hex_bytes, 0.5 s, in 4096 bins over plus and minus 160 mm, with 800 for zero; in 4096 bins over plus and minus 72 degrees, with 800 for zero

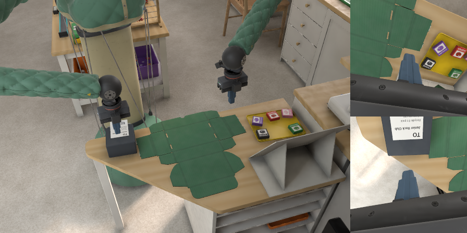R -266 895 876, -3 100 -1, 94 3 35, 0. L 192 892 1026, 3 100 0, 94 -3 35, 0. Camera 1068, -3 69 72, 100 5 0

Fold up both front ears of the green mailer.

BEDCC99F08157F8849FFFBF2880AB87EF80784CFE2
